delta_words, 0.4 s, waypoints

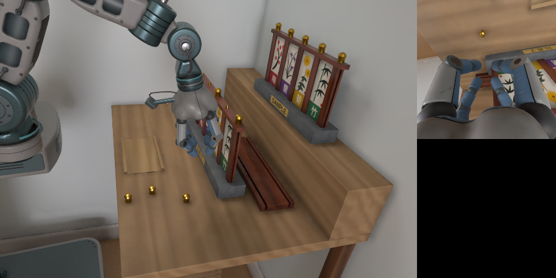R 18 421 688, 21 98 2, 62 -15 77, 34, tips 0 -26 158, 27 0 157, 0 26 157, -27 0 158. Base. Camera 595, 5 50 86, 100 -9 0

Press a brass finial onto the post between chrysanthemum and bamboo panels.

R left 24 down 92 near 14 cw 12 open 1t500500500i500500500m500500500r500500500 B500500500
